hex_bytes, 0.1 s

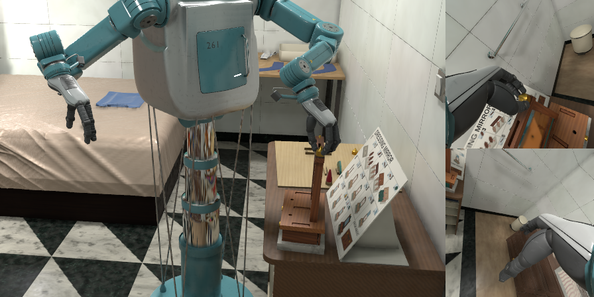R -349 437 1187, 0 100 1, 66 1 -76, 96, tips 15 -12 123, 21 106 124, 4 106 125. L 276 522 1299, 2 100 -2, -72 3 69, 18, tips 15 -31 124, 24 -64 125, 6 -65 125. Base. Camera 832, 1 38 93, 100 -1 0

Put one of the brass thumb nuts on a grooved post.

80080080080080080000080080080080080080080080080080580E8007FC80DA0FF81800800800800800800800800800800800800
